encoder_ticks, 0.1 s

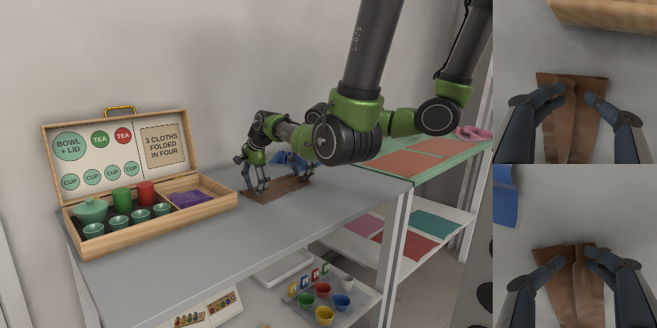R joints -15 4 87 -12 -54 -161, 541 -114 880, -3 1 -100, -100 1 3, 28, tips 0 -23 145, 12 22 147, -12 22 147. L joints -16 6 85 -13 -54 -158, 546 106 880, -3 0 -100, 100 2 -3, 27, tips 0 22 145, 12 -22 147, -12 -22 147. Torso joints 768. Base. Camera -192 709 1290, 75 -58 -32, -61 -79 -1
1877,2097,3032,1916,1435,220,28,0,-23,145,12,22,147,-12,22,147,1862,2111,3017,1895,1431,245,27,0,22,145,12,-22,147,-12,-22,147,768,0,0,2048

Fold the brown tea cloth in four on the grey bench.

1877,2098,3009,1912,1457,227,28,0,-23,145,12,23,147,-12,22,147,1862,2113,2993,1891,1453,252,27,0,23,146,12,-22,147,-12,-22,147,768,0,0,2048
